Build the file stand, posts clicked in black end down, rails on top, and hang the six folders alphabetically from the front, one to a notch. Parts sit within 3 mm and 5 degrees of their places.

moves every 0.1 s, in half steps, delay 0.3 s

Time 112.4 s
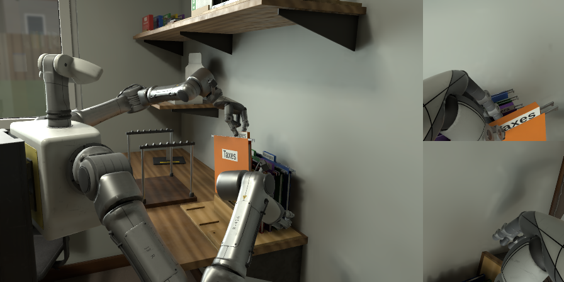C512 R550599501531517594561572466104t509490633i525612635m507613635r489613631e491619396 L524559559517590461408500461004t517460634i525440635m507440635r489454560e418536617

L470452513503500498500t503460479
L457432519t503460479i496521490m495517491
L448416526505500497500t503460479
L443406529505500497500t503460479
L441402531505500497500t503460479m495517490e454446507
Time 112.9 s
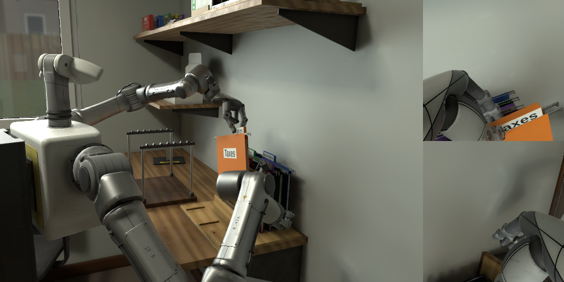C512 R550599500531517594561572466104t509490633i525612635m507613635r489613631e491619396 L521552561518591462408501461004t517460634i525441635m510440635r489454560e414532618

L441402528t503460479
L440404529504500499500t503460479m496518490
L438404533506500498500t503460478m499518489
L438406540505500497500t503460479
L436414548503500498500t503460479m496517490
